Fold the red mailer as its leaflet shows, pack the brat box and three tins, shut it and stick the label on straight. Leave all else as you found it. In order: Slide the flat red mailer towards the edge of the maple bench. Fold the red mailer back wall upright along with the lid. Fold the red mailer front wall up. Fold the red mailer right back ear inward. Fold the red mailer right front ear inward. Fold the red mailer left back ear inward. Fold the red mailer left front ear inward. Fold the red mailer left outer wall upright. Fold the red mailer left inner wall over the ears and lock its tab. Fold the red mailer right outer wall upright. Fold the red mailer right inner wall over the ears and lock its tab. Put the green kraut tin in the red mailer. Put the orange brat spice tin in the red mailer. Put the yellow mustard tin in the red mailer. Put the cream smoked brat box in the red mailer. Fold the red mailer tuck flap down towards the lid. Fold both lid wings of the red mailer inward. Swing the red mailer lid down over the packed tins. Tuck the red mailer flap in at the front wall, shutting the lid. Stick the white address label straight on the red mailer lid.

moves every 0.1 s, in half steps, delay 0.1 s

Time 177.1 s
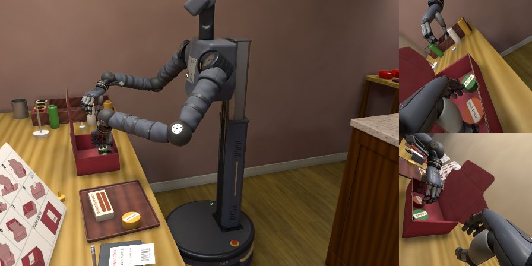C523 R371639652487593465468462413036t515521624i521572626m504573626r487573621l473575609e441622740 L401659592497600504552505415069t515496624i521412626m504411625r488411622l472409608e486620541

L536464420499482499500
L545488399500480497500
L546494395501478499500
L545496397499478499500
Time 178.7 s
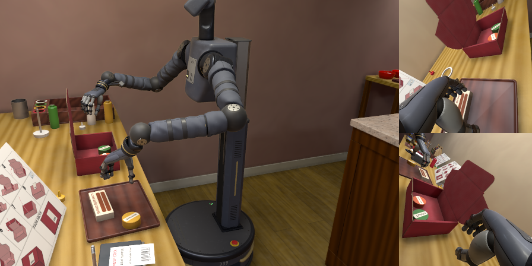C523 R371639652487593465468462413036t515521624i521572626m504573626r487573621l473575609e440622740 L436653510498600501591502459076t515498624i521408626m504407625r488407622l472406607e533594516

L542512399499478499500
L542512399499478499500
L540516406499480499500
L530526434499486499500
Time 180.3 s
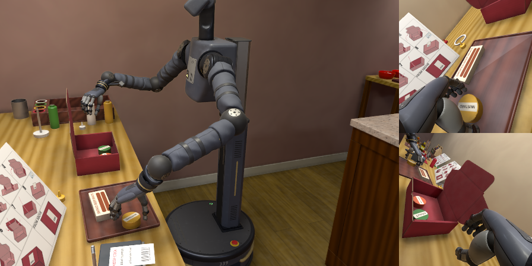C523 R371639652487593465468462413036t515521624i521572626m504573626r487573621l473575609e440622740 L450669478500600500598500481076t515498624i521408626m504407625r488407622l472406607e533600518

hold
Lt500495500i500503500m500504500r500504500l500504501
Li500504500m500505500r500505500
Lt500495500i500504500m500505500r500505500l500504501
Lt500495500i500504500m500505500r500505500l500507501
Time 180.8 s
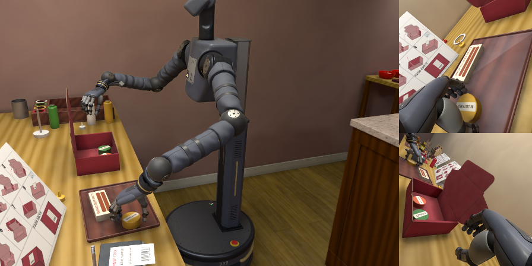C523 R371639652487593465468462413036t515521624i521572626m504573626r487573621l473575609e440622740 L450670479500600500598500481069t515495624i521410626m504410625r488410622l472410608e533600518

Lt500495500i500504500m500505500r500505500l500507501
Lt500496500i500504500m500505500r500505500l500505500
Lt500496500i500504500m500505500r500505500l500504500
Lt500496500i500504500m500505500r500505500l500504500
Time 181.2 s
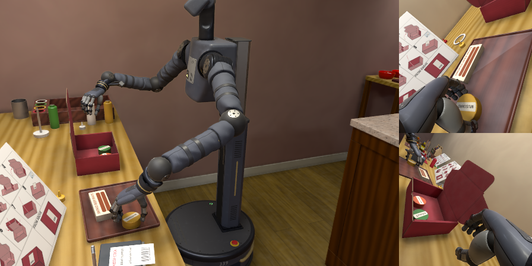C523 R371639652487593465468462413036t515521624i521572626m504573626r487573621l473575609e440622740 L450670479500600500598500481059t515490624i521415626m504417625r488416622l472417609e533600518

Lt500501500i500505500m499500500r500505500l500504500
Li500505500m500499500r500505500l500504500
Lt500498500i500500499m500501500r500503500l500501500
Lt500492500i500501500m500503500
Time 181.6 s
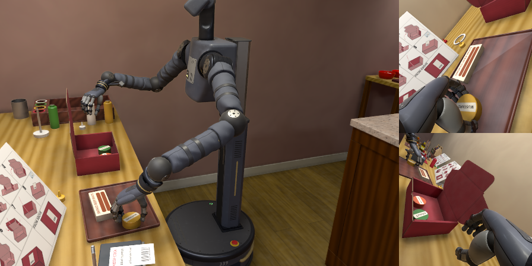C523 R371639652487593465468462413036t515521624i521572626m504573626r487573621l473575609e440622740 L450670479500600500598500481057t515490624i521420626m504418626r488423622l472422609e533600518

Lt501486499i500504500m500504499
Lt501486499i500506500m500504499
Li499507499m500505499
Lt500487499i499508499m500507499r500501500l500501500
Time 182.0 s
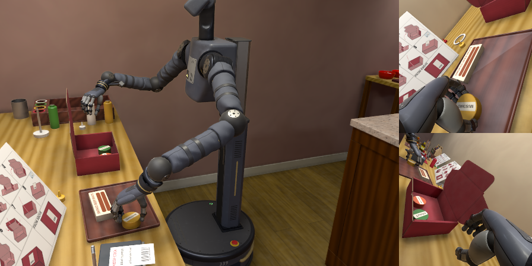C523 R371639652487593465468462413036t515521624i521572626m504573626r487573621l473575609e440622740 L450670479500600500598500481054t515487624i521419626m504418625r488424622l472422609e533600518

hold
hold
L500478500e507478493
L499454501
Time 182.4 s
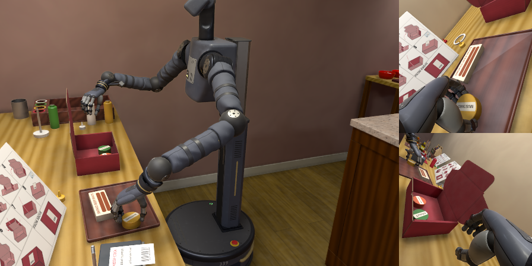C523 R371639652487593465468462413036t515521624i521572626m504573626r487573621l473575609e440622740 L450669479500600500598500481053t515487625i521420625m504419625r488425622l472423609e533600518

L490432516
L479430540
L465450563
L454474581
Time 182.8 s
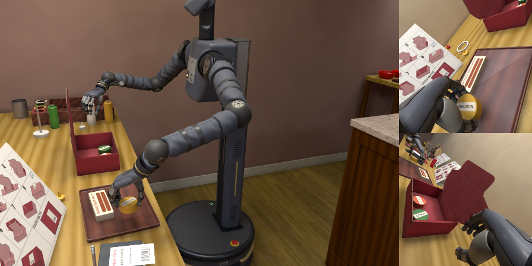C523 R371639652487593465468462413036t515521624i521572626m504573626r487573621l473575609e440622740 L447656484500600499598500481053t515487625i521420625m504419625r488425622l472423609e536592515

L449488590
L448488589501502501500
L448490592
L448488592
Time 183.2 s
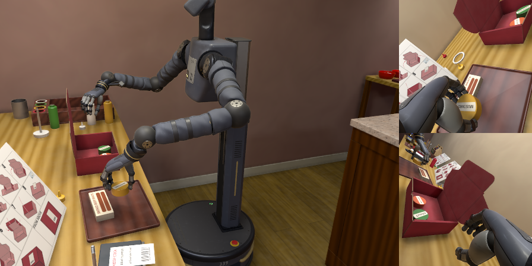C523 R371639651487593465468463413036t515521624i521572626m504573626r487573621l473575609e441622740 L436653503500600500598500480053t515487625i521420625m504419625r488425622l472423609e535591515

L448488589
L448490589
L449490590500502500500
L449488590
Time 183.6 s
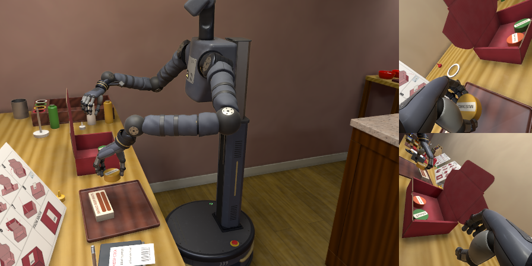C523 R371639652487593465468463413036t515521624i521572626m504573626r487573621l473575609e440622740 L424651523500600500598500480053t515487625i521420625m504419625r488425622l472423609e528598517

L448488592
L448490592
L449492590t499486498m501506499r500501500
L449492590500502500500
